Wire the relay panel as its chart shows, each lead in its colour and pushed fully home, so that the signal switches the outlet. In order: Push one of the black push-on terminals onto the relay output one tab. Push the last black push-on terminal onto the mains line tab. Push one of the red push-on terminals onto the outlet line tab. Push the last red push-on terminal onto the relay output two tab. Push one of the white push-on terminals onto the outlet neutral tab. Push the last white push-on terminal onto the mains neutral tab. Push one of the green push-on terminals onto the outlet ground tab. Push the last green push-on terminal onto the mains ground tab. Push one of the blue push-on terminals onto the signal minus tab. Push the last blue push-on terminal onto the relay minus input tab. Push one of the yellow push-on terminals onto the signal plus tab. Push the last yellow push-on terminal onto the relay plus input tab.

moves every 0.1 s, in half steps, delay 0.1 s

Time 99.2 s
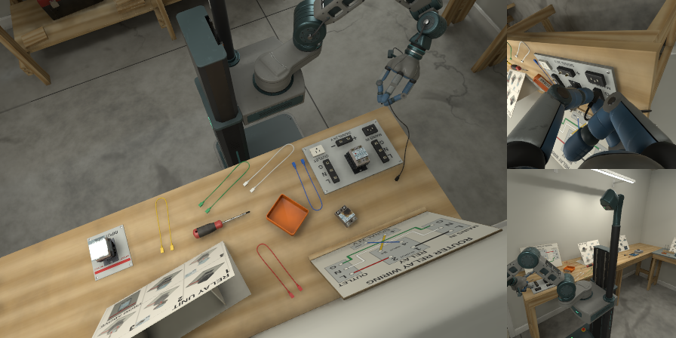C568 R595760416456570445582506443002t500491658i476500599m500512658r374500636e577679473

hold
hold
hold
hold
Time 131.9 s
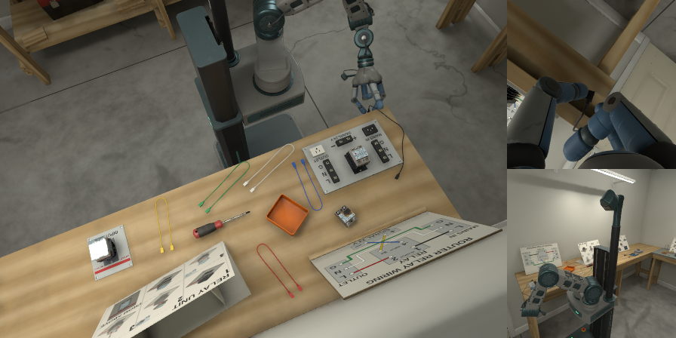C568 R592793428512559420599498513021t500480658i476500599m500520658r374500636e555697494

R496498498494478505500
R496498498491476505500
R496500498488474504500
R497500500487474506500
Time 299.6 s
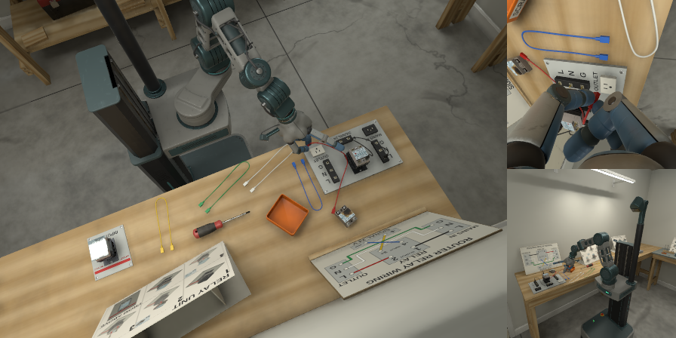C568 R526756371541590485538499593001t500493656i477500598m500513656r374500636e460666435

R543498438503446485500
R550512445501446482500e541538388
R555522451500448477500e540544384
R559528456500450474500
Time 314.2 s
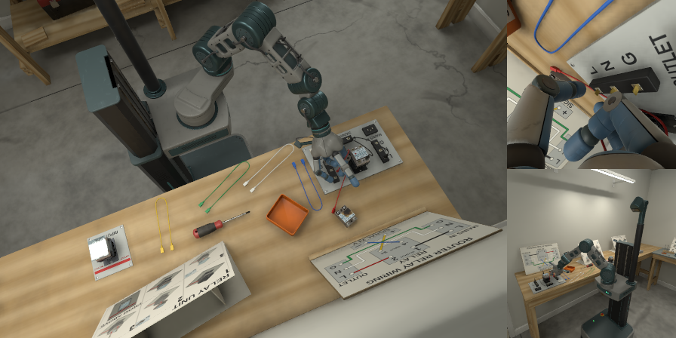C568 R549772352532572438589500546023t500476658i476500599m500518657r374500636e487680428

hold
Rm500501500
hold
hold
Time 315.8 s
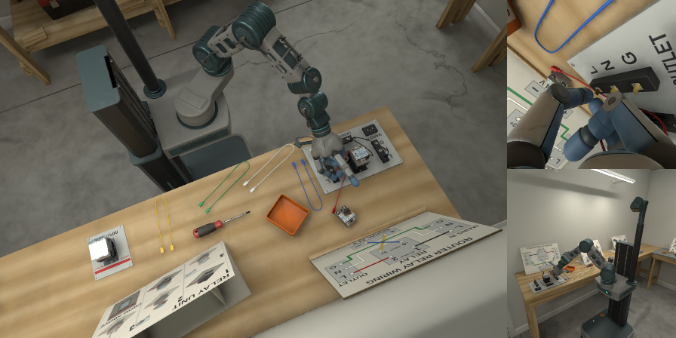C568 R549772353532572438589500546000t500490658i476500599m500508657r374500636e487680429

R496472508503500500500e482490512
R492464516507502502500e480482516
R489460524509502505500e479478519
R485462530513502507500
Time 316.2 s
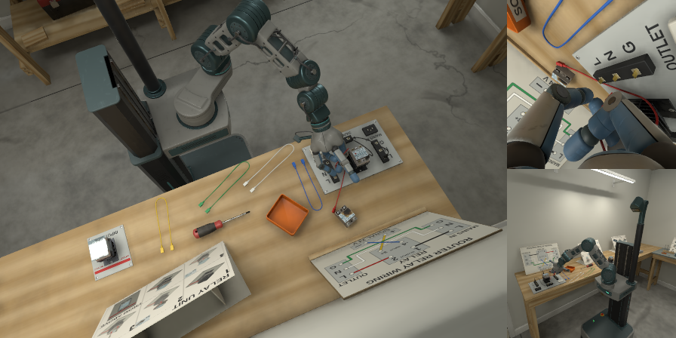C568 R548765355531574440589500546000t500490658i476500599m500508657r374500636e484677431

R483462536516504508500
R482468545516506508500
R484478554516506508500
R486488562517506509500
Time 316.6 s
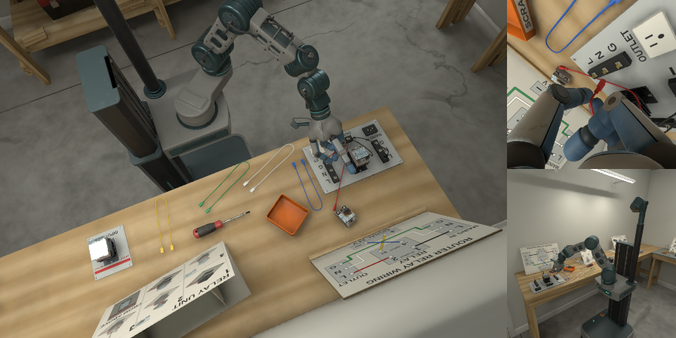C568 R544758364525581447590500543000t500490658i476500599m500508657r374500636e478672436

R487496567517508509500
R488502566516508508500
R489506567515508506500
R489512563512506506500
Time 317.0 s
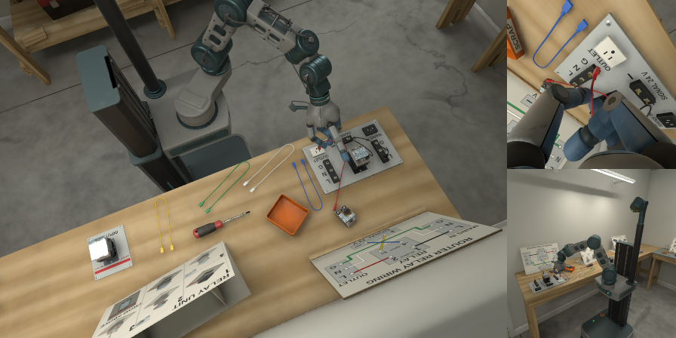C568 R541758377519588456592500538000t500490658i476500599m500508657r374500636e476670441

R490518559508504504500
R492524555505502503500
R494526553504500502500
R493528549
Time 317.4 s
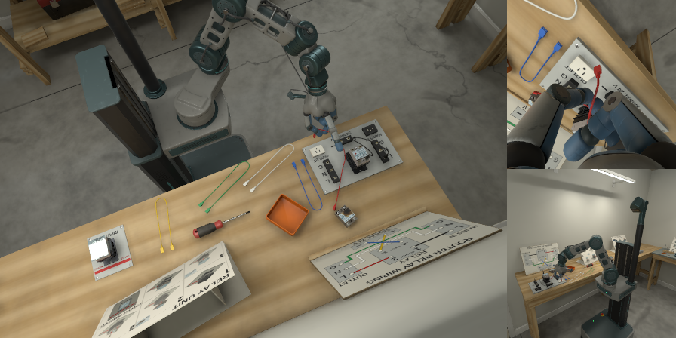C568 R539762390515591460593500536000t500490658i476500599m500508657r374500636e474669445

R495524545503500500500
R496518534
R497512522501500502500
hold
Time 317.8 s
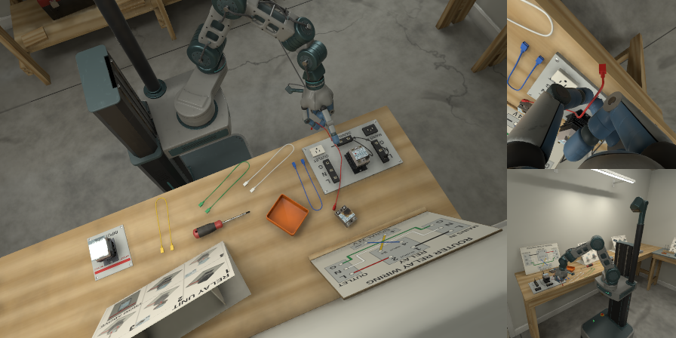C568 R538766398515591462593500536000t500490658i476500599m500508657r374500636e473670448

hold
R500500500
hold
hold
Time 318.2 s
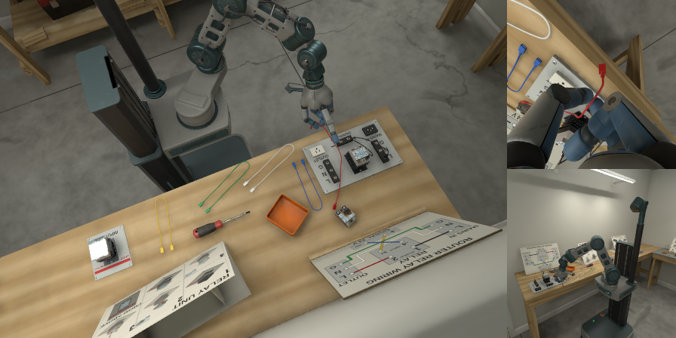C568 R538767399515591462593500536000t500490658i476500599m500508657r374500636e473670448

hold
hold
hold
hold
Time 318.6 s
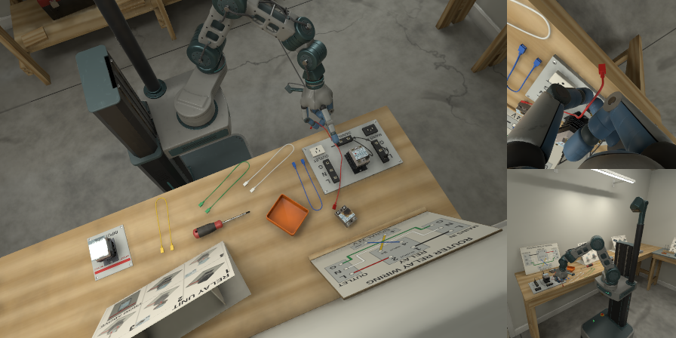C568 R538767399515591462593500536000t500490658i476500599m500508657r374500636e473670448

hold
hold
hold
hold
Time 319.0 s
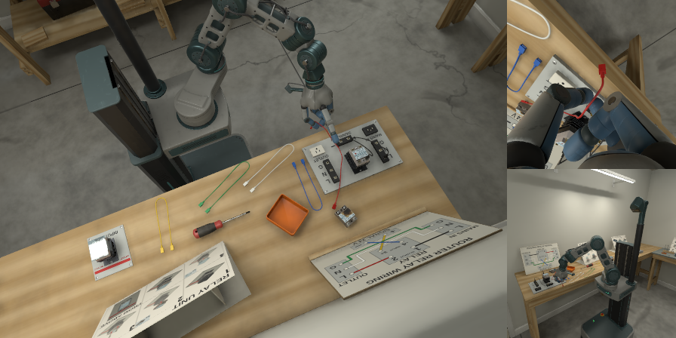C568 R538767399515591462593500536000t500490658i476500599m500508657r374500636e473670448

hold
hold
hold
hold
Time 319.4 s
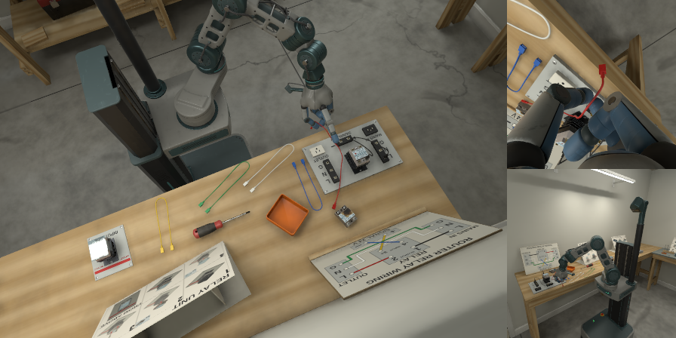C568 R538767399515591462593500536000t500490658i476500599m500508657r374500636e473670448

hold
hold
hold
hold
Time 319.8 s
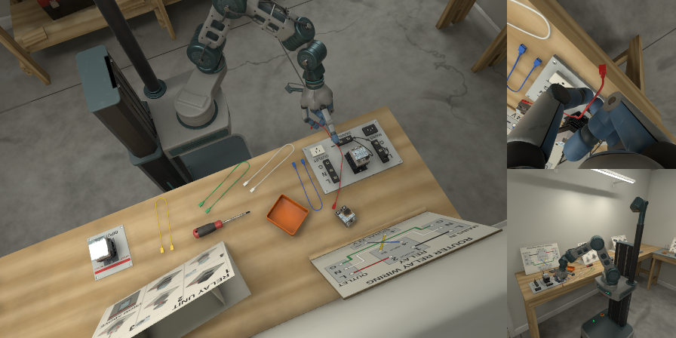C568 R538767399515591462593500536000t500490658i476500599m500508657r374500636e473670448

hold
hold
hold
hold
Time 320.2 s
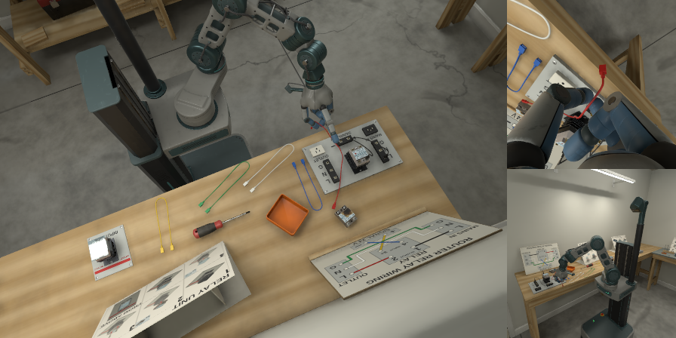C568 R538767399515591462593500536000t500490658i476500599m500508657r374500636e473670448

hold
hold
hold
R500504500
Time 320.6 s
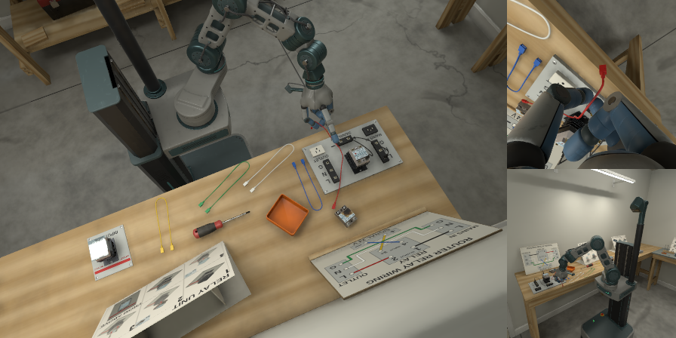C568 R538767399515591462593500536000t500490658i476500599m500508657r374500636e473670448

R503510500
R503518500499498498500
R504522499
R504526499496500498500
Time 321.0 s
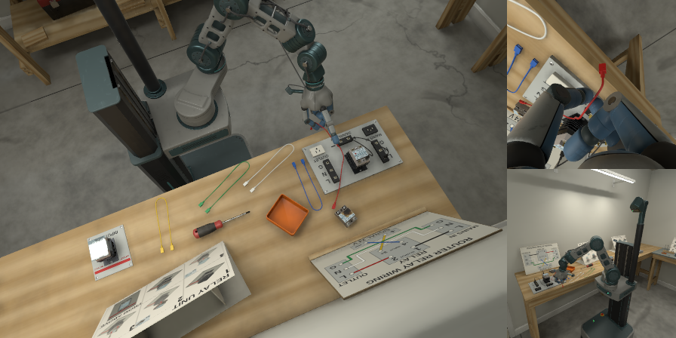C568 R539770399515591462593500537000t500490658i476500599m500508657r374500636e474671448

R506528498
R506526498496500498500
R505524496496500498500e507514502
R505520496496500498500
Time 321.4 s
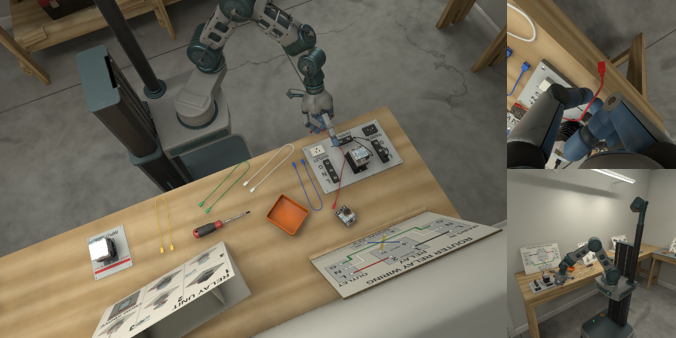C568 R540775399516590459593500536000t500490658i476500599m500508657r374500636e477673447

R502516496496500498500
R503512495496500498500
R502508496
hold
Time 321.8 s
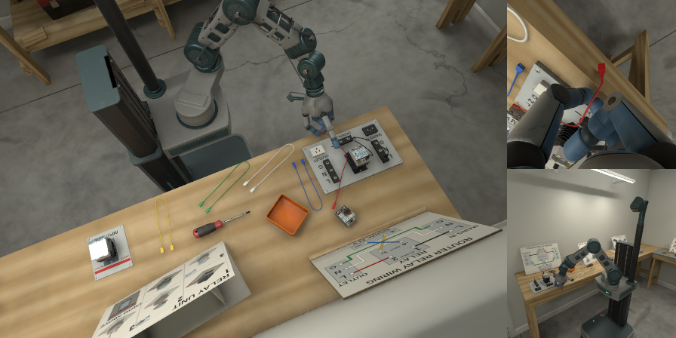C568 R541778398517589457593500536000t500490658i476500599m500508657r374500636e479675448

hold
hold
Rt500491499m500507500
hold
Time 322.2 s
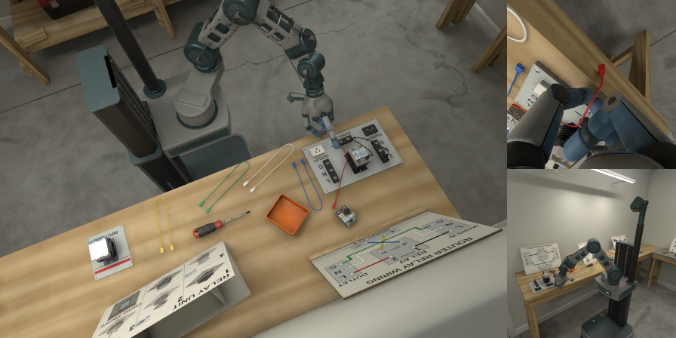C568 R541778398517588457593500536000t500490658i476500599m500508657r374500636e479675447

Rt500491498
Rt500490501m500506500
Rt500492501m500506500
Rm500507500
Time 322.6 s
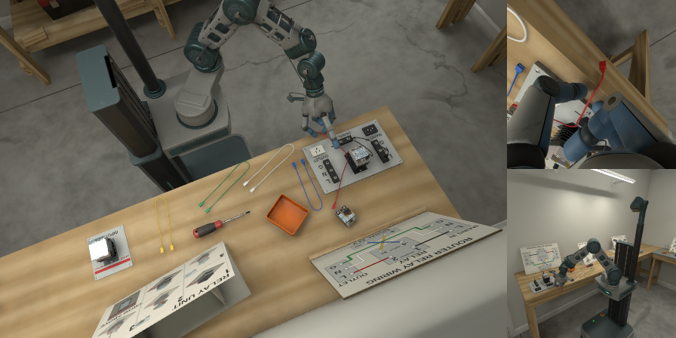C568 R541778398517588457593500536019t500478657i476500599m500516656r374500636e479675447

Rm500508501
Rm500508501
Rm500505501
hold
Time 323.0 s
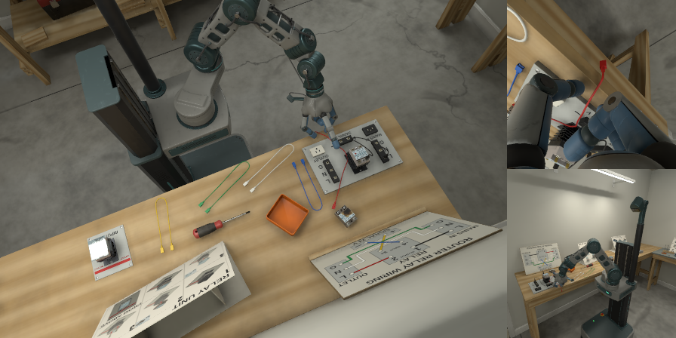C568 R541778398517588457593500536032t500474658i476500599m500525657r374500636e479675447

Rm500501500
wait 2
R497500505
R493500513497500500500
R486502524493500498500
R482504532492500496500
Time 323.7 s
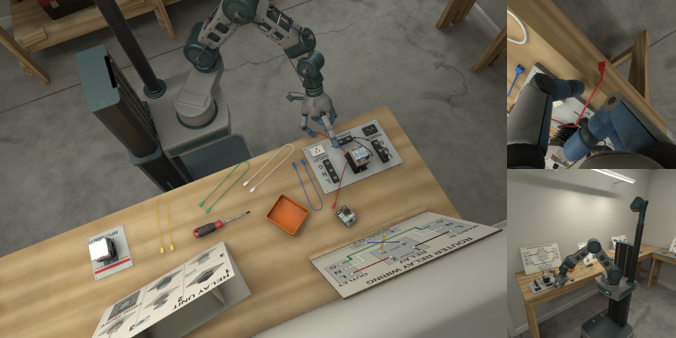C568 R540778399517588455593500536033t500474658i476500599m500526657r374500636e478675450

R481506533492500496500
R481512533489500496500
R483522526486500496500
R486530521486500496500
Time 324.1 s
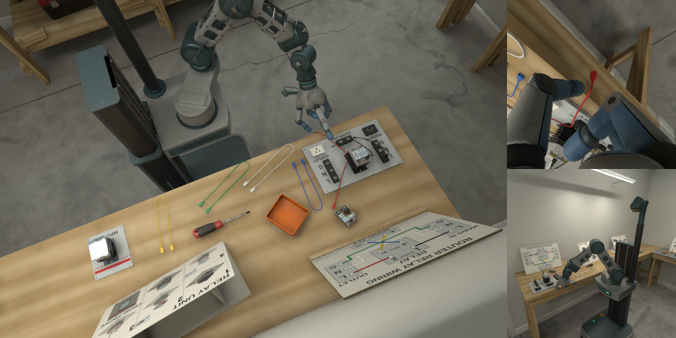C568 R536780405520585450593500537033t500474658i476500599m500526657r374500636e476675454

R490532516486500496500
R492530512486500496500
R493524508490500497500
R497516505495500497500
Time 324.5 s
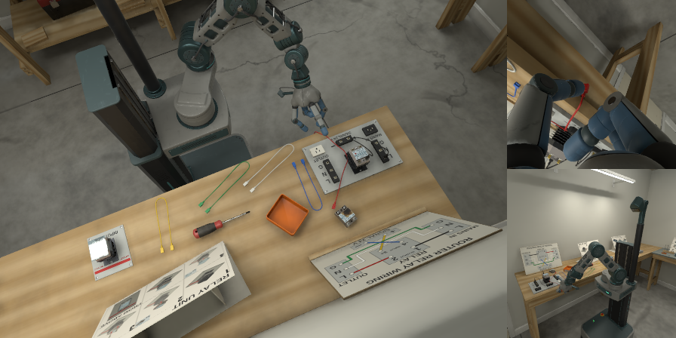C568 R534786409523578442593500536033t500474658i476500599m500526657r374500636e478680458

hold
hold
hold
R500492500501496502500
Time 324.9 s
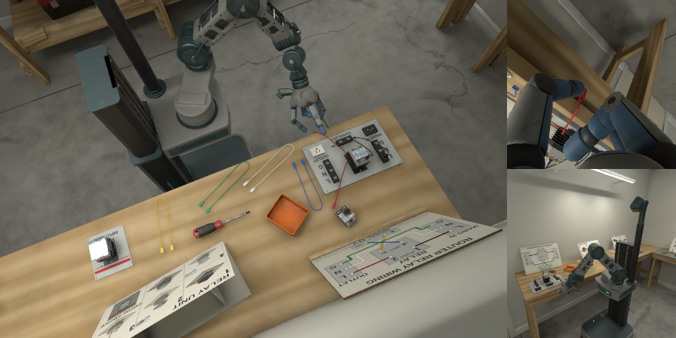C568 R533788409524577440593499536033t500474658i476500599m500526657r374500636e479681460

R500480500504494505500
R498464497509488505500
R498452494512484506500
R503448488513480507500
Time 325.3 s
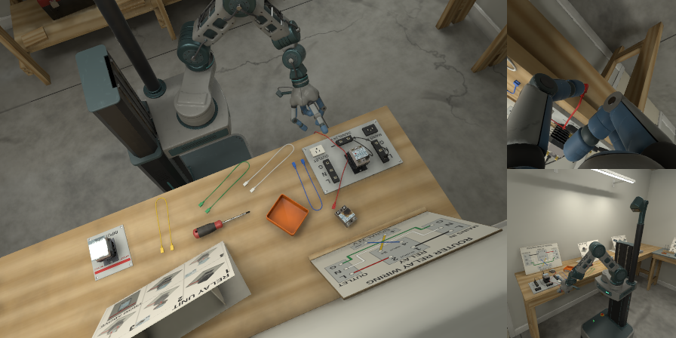C568 R533784409525579444591500541033t500474658i476500599m500526657r374500636e476678458

R511450481513478507500
R519456469515476509500
R526460462513474510500
R529470459512476508500
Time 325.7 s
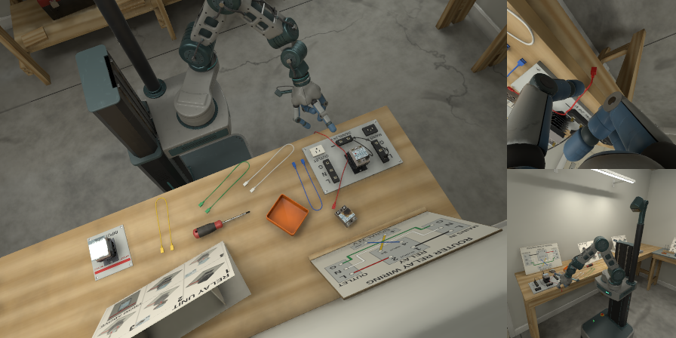C568 R535774406528585456584501555033t500474658i476500599m500526657r374500636e468670452

R527480460511480507500
R525492464508484504500
R524504469505486503500
R521512475504490502500
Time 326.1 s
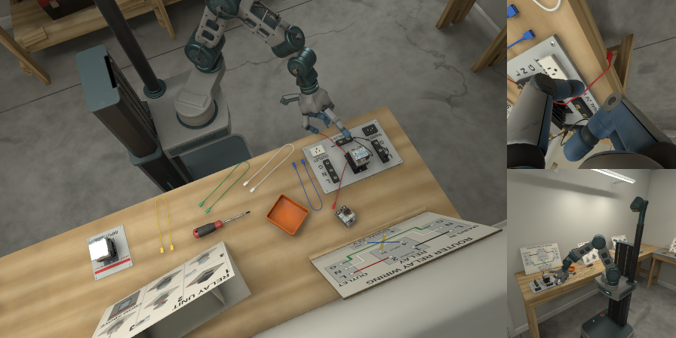C568 R541769398529590467574501567033t500474658i476500599m500526657r374500636e470669446

R518514481503494500500
R513516487e513516487
R508518491500498500500
R503514495
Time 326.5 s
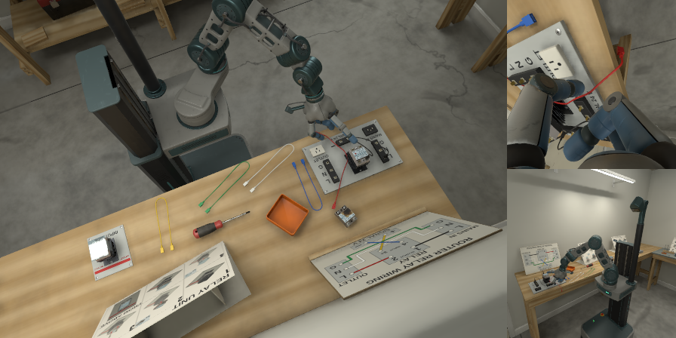C568 R545772394530591470571500571033t500474658i476500599m500526657r374500636e474671442

R503510495
hold
hold
hold
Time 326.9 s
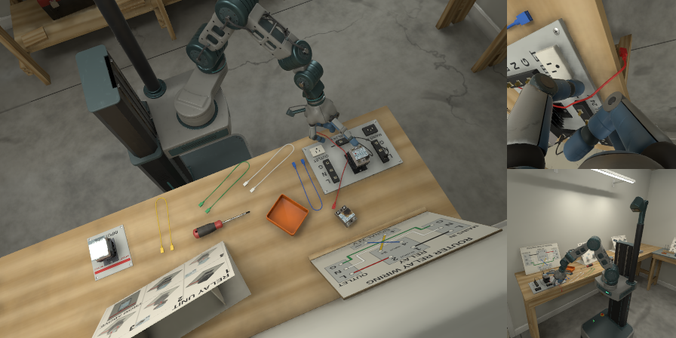C568 R546775393530591470570500571033t500474658i476500599m500526657r374500636e476672441

R498504497
R495508494
R495506494
hold
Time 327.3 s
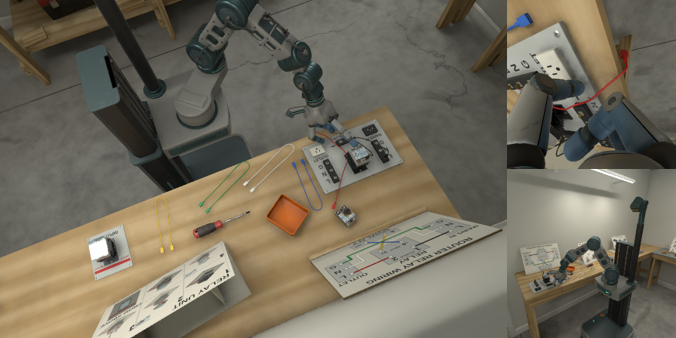C568 R545776392530591470570500571033t500474658i476500599m500526657r374500636e476672440

hold
hold
Rt500503501m500498501
hold
Rt500503501
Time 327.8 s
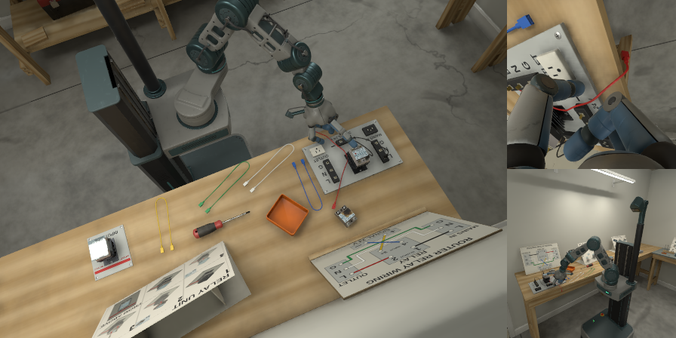C568 R545776392530591470570500571032t500475658i476500599m500526658r374500636e476673440

Rt500503500m500498500
Rt500503500m500498500
Rt500503500m500498500
Rt500503500m500498500
Rt500503501m500497500
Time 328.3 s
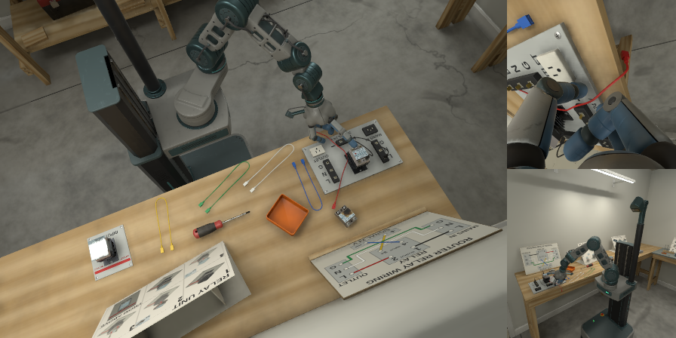C568 R545776392530591470570500571024t500480659i476500599m500523658r374500636e476673440

Rt500503501m500497500
Rt500503500m500497499
Rt500505499m500496499
Rt500506498m500496499
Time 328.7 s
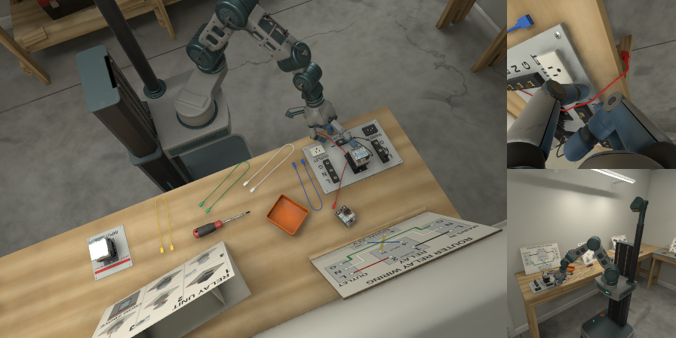C568 R545776392530591470570500571018t500483659i476500599m500520658r374500636e476673440

Rt500506498
R498502501t500506498m500496499
R495502504m500496499
R491502507m500496499
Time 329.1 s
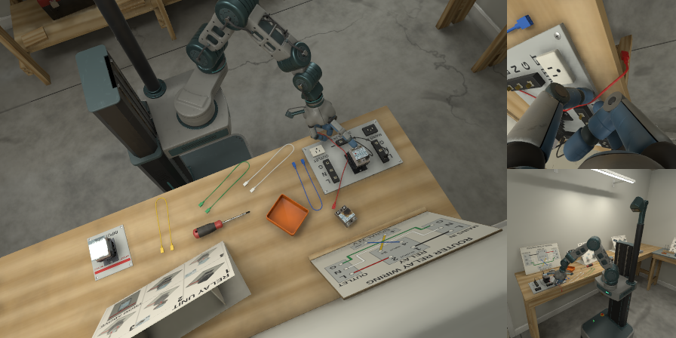C568 R545776392530591470570500571006t500491657i476500599m500515657r374500636e476673440

R485502510m500496499
R480504513m500496498
R478504517m500496498
R478504517m500496498
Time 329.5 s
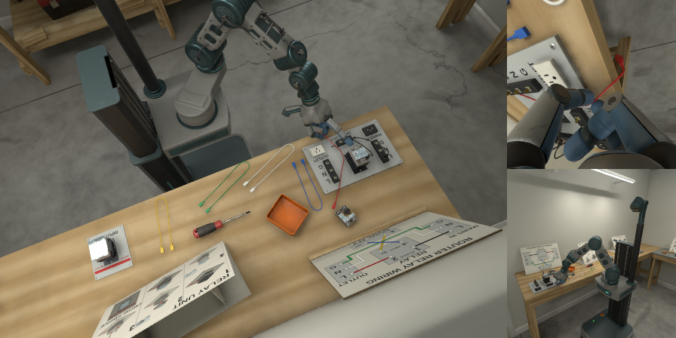C568 R541776395530591470570500571001t500492657i476500599m500512656r374500636e474672441

R480506516
R480508516499502498500
R482508517m500496498
R484508515498500497500
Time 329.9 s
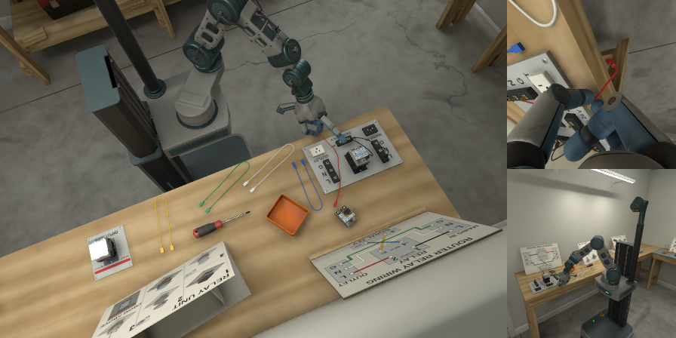C568 R537778398531590469571500571001t500492657i476500599m500512656r374500636e471671443

R484508512
R486506511499500498500
R490504510
hold
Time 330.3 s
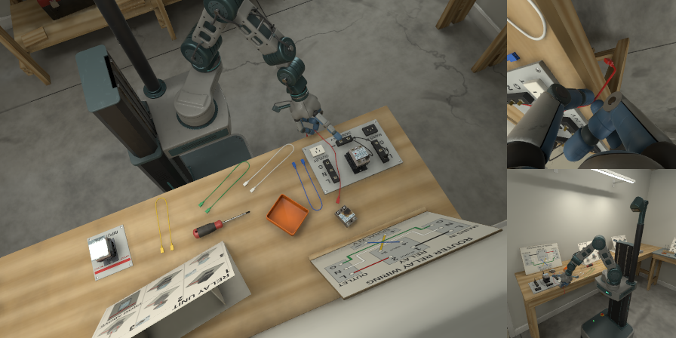C568 R534779401532589468570500571001t500492657i476500599m500512656r374500636e468670445

R498502501
hold
hold
hold
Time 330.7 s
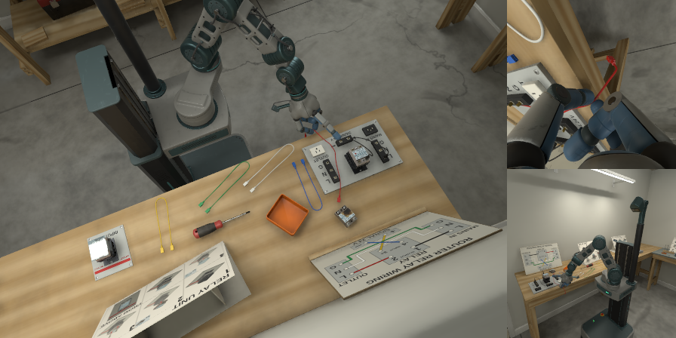C568 R534780401532589468571500571001t500492657i476500599m500512656r374500636e468670445

hold
hold
Rt500497500m500502500
hold
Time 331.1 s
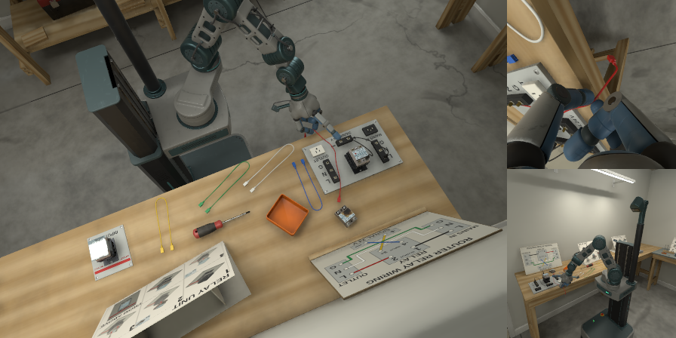C568 R534780401532589468571500571001t500492657i476500599m500512656r374500636e468670445

Rt500497500
Rt500497500m500502500
Rt500497500m500502500
Rt500497500m500502500
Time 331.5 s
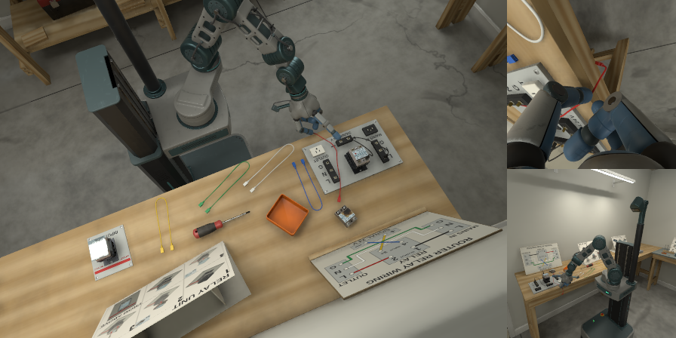C568 R534780401532589468570500571007t500488657i476500599m500514656r374500636e468670445

Rt500497500m500502500
Rt500497500m500502500
Rt500497500m500502500
Rt500497500m500502500
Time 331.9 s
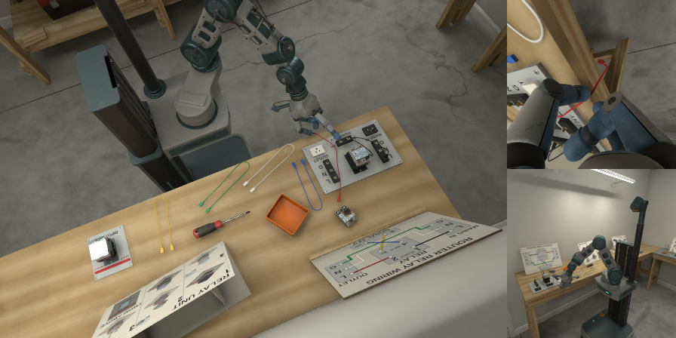C568 R534780401532589468570500571013t500484657i476500599m500516656r374500636e468670445

Rt500497499m500503500
Rt500496500
Rt500496500m500503500
Rt500494501m500504501
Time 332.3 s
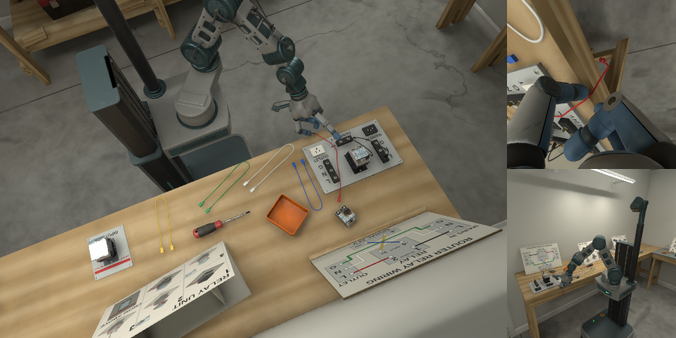C568 R534780401532589468570500571020t500480656i476500599m500519656r374500636e468670445

Rt500494501m500504501
Rm500506502
R495500504496500498500t500496501m500505501
R489502509493500495500t500496502
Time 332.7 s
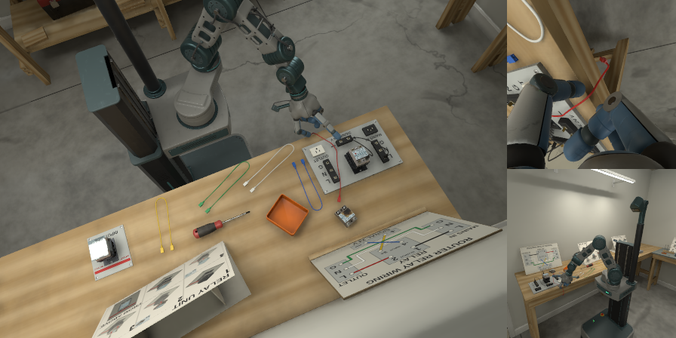C568 R533779401532589468571500571030t500475657i476500599m500524657r374500636e468670445

R479504519488500489500t500495502
R471504528483500482500t500499500
R468508531479496481500t500502499
R471514528475492481500
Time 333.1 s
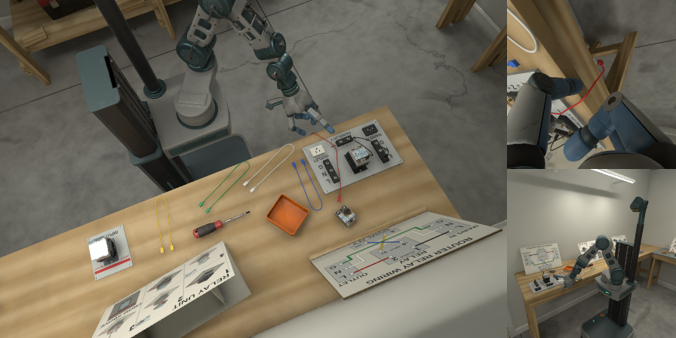C568 R529780406540582460570500571036t500471658i476500599m500526657r374500636e464670449

R478524517471486482500
R486530508468480485500
R491536502464478487500
R496538498461476490500e552578517
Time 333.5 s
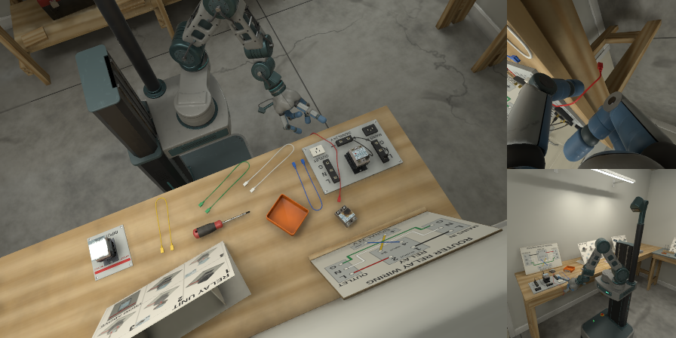C568 R525785408555567450562508578034t500473658i476500599m500526657r374500636e465674453

R496540498460476491500
R495538497458478490500
R500538497460480491500
R502538496463484491500
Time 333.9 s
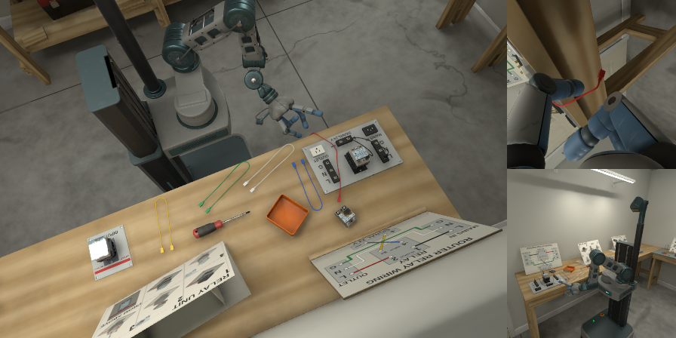C568 R525793408568548444549527583034t500473658i476500599m500526657r374500636e476693458

R505534491471490492500
R508528488482496494500
R510520487490500497500
R507514489
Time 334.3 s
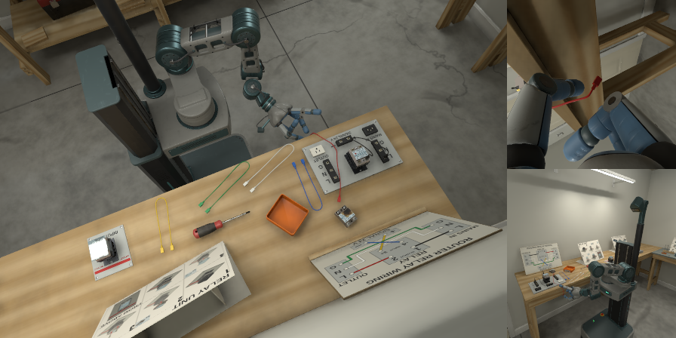C568 R526799406573535442545539580034t500473658i476500599m500526657r374500636e478714461

R505508493500500500500
hold
hold
hold
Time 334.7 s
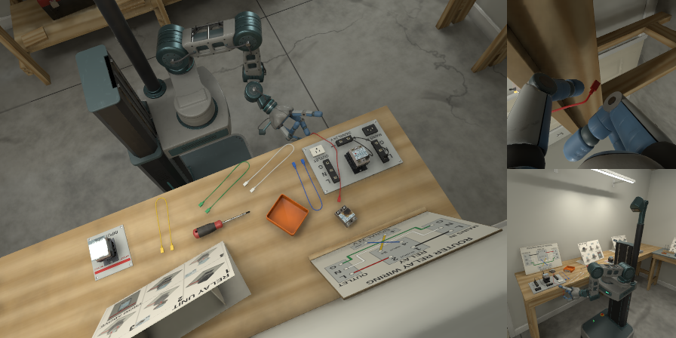C568 R527800405573535442545540580034t500473658i476500599m500526657r374500636e479717460

R502500499
R503502498
R506504495
R508504491499498498500
R510504490
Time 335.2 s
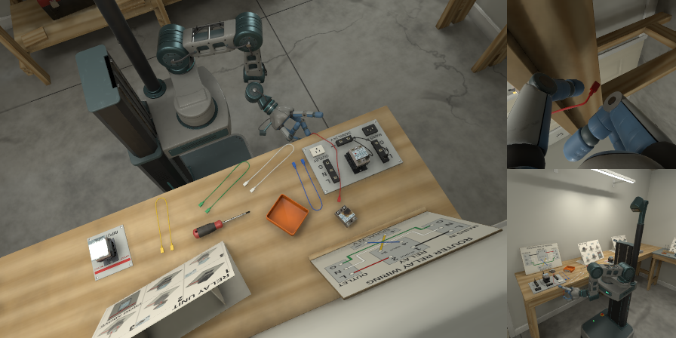C568 R528801404573535442545540580034t500473658i476500599m500526657r374500636e480717460

R510506490497498500500
R511506491
R509506493
R507504492
